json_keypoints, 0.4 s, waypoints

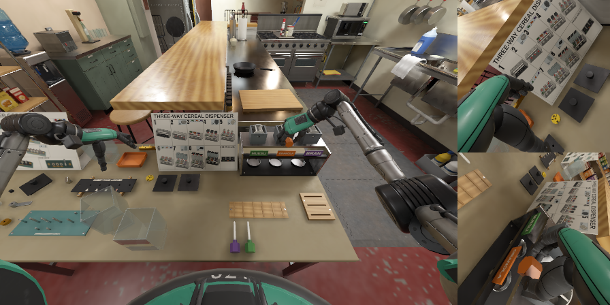R 578 -260 1023, 23 -8 -97, -2 100 -9, 27, tips 14 26 124, 23 69 126, 6 68 125, -10 42 56, -22 42 51. L 454 385 1065, 1 1 -100, -90 43 0, 96, tips 15 12 123, 21 -106 124, 4 -106 125, -13 -107 122, -28 -104 102. Base. Head 0 45. Camera 87 0 1457, 70 0 -71, 0 -100 0
{"right": {"points": [549.6, -249.9, 1139.2, 578.0, -283.3, 1025.1, 577.2, -236.3, 1020.9], "thumb": [14.2, 26.3, 124.0], "index": [23.5, 68.8, 125.6], "middle": [6.0, 68.2, 125.1], "ring": [-10.5, 42.2, 56.2], "little": [-21.9, 41.6, 50.7]}, "left": {"points": [453.3, 384.5, 1185.3, 402.1, 410.7, 1065.1, 506.5, 360.2, 1065.5], "thumb": [15.1, 12.0, 123.1], "index": [21.1, -105.7, 124.2], "middle": [4.0, -106.2, 125.3], "ring": [-12.5, -106.9, 121.6], "little": [-28.1, -104.4, 102.2]}, "base": [0.0, 0.0, 0.000], "head": [-0.001, 0.784]}

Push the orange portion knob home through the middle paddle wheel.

{"right": {"points": [561.3, -250.1, 1139.1, 590.0, -276.4, 1024.5, 589.5, -243.9, 1021.5], "thumb": [16.2, 38.5, 121.1], "index": [22.6, 61.6, 124.1], "middle": [6.4, 61.8, 123.0], "ring": [-10.5, 43.2, 55.2], "little": [-21.5, 41.5, 50.6]}, "left": {"points": [453.1, 384.7, 1185.3, 401.9, 410.8, 1065.1, 506.3, 360.4, 1065.6]}, "base": [0.0, -0.1, 0.000], "head": [-0.002, 0.783]}
